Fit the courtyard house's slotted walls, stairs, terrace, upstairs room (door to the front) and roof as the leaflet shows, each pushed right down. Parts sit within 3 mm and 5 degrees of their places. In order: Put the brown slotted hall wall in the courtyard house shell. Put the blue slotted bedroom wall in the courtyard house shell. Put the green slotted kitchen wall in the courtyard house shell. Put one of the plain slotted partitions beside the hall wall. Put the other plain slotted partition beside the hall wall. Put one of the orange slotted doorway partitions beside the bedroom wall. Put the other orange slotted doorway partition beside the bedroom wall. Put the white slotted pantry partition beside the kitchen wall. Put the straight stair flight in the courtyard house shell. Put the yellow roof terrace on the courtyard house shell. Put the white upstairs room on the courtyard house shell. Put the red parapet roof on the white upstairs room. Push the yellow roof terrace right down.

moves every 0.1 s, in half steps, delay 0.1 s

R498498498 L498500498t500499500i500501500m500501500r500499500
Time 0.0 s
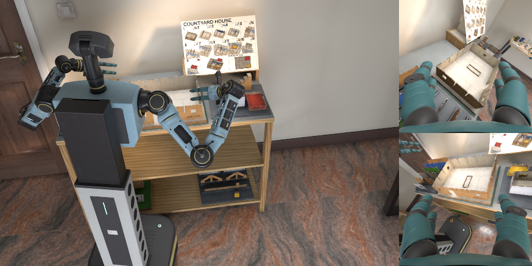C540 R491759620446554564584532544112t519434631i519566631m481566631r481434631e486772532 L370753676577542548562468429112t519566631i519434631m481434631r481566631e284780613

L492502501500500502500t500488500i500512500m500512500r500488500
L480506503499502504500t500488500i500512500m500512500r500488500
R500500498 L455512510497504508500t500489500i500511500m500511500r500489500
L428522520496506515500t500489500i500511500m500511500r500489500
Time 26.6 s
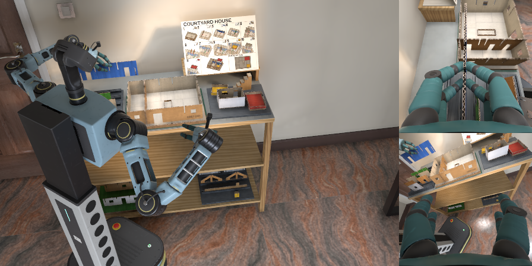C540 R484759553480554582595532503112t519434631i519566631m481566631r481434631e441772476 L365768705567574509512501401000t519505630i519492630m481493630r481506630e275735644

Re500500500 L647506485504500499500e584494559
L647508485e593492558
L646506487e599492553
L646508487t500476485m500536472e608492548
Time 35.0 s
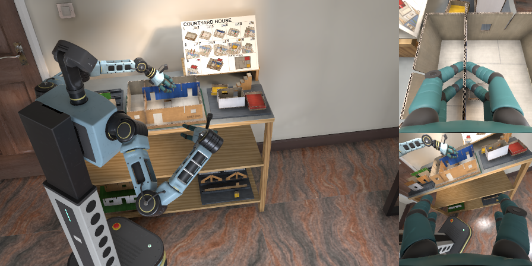C540 R484759552480554582595532503112t519434631i519566631m481566631r481434631e441773476 L445801698567574511513503401000t519506630i519492630m481493630r481506630e339747661

L499514498
L499514498
L497514499
L496514498
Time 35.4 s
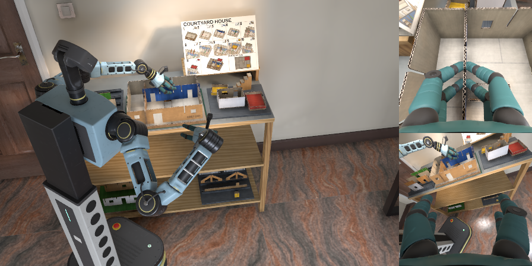C540 R484759552480554582595532503112t519434631i519566631m481566631r481434631e441773476 L445804699567574511513503401000t519506630i519492630m481493630r481506630e340748660

L496512498
hold
L497498499
hold
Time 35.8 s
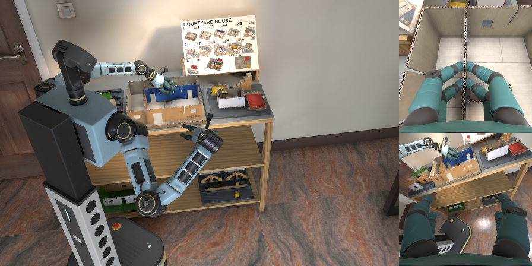C540 R484759552480554582595532503112t519434631i519566631m481566631r481434631e441772476 L445804698567573511513503401000t519506630i519492630m481493630r481506630e340748660

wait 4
Lt500485493i500526484m500527483r500475484
L496496498t500496499i500507497m500507497r500494497
L497492499t500501500i500498500m500498500r500502500
L499486498t500503500i500496500m500496500r500503500
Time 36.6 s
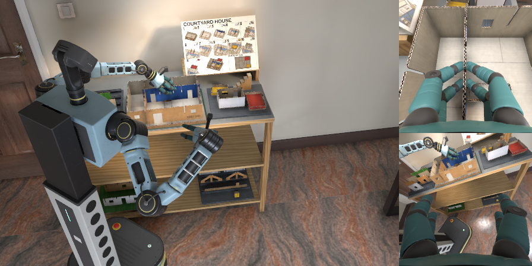C540 R484759552480554582595532503112t519434631i519566631m481566631r481434631e441773476 L445804699567574511513503401000t519506631i519492631m481492631r481507630e340748660

L499472498t500507500i500494500m500494500r500506500
L497456499t500520500i500482500m500482500r500519500
L497432499t500517500i500485500m500485500r500516500
L494412499t500511500i500490500
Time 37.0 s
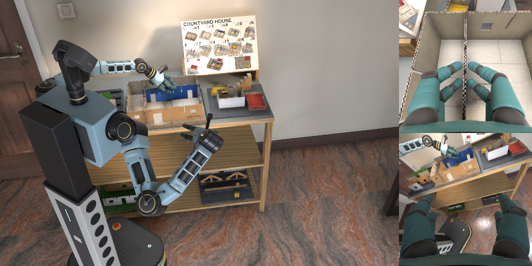C540 R484759552480554582595532503112t519434631i519566631m481566631r481434631e441773475 L445800698567574511513503401015t519515631i519484631m481484631r481514631e339747661

L486398497t500503500m500496500
L469398497r500502500
L435422493
L398452492497500499500
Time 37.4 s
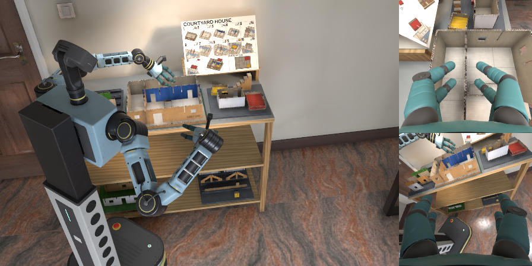C540 R485759552480554582595532503112t519434631i519566631m481566631r481434631e441773476 L442784698567574511513503401036t519526631i519474631m481474631r481526631e333738663

L371482489
L358496488
L354506488
L353508486
